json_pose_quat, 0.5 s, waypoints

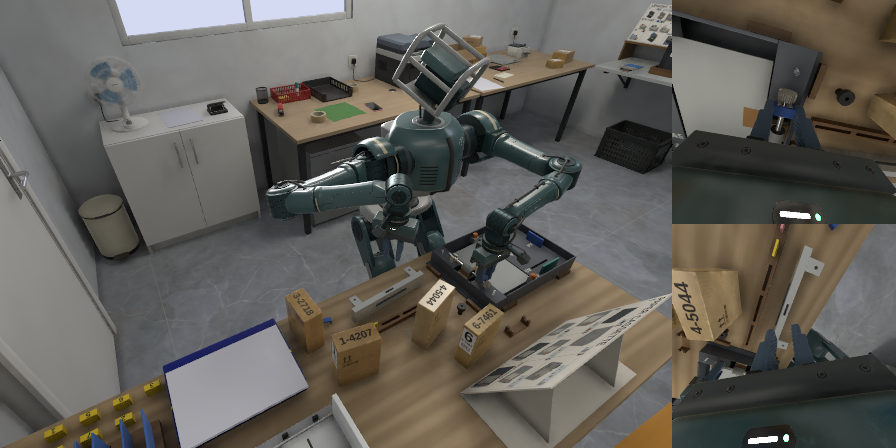R 293 -314 989, 0 0 -100, -80 -60 0, 22. L 402 -46 859, -1 0 -100, 2 -100 0, 28. Base. Camera 879 -807 1673, -70 38 -61, 49 87 -2
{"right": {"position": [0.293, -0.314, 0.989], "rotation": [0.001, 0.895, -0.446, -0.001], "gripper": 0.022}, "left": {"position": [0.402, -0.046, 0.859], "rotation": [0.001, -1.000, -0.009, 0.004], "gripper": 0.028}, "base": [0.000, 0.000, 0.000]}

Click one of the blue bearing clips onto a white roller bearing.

{"right": {"rotation": [0.001, 0.895, -0.446, -0.002]}, "left": {"position": [0.402, -0.046, 0.850], "rotation": [0.001, -1.000, -0.009, 0.005], "gripper": 0.001}}
